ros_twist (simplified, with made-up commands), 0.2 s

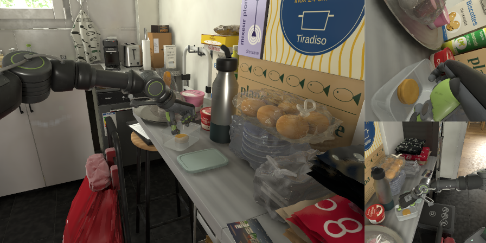R 657 -349 968, -4 -34 -94, 99 -11 0, 35, tips 18 16 101, 18 85 101, 6 50 71, -12 46 63, -26 44 58. Camera -65 -634 1320, 86 34 -38, 37 -93 0

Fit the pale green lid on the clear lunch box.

twist: {linear: {x: -0.041, y: -0.028, z: 0.149}, angular: {x: -0.04, y: 0.02, z: 0.24}}
gripper: {position: 0.048}
thumb: {thumb_x: -0.003, thumb_y: -0.025, thumb_z: 0.033}
index: {index_x: -0.003, index_y: 0.021, index_z: 0.028}
middle: {middle_x: 0.000, middle_y: 0.000, middle_z: 0.000}
ring: {ring_x: 0.000, ring_y: 0.000, ring_z: 0.000}
little: {little_x: 0.000, little_y: 0.000, little_z: 0.000}
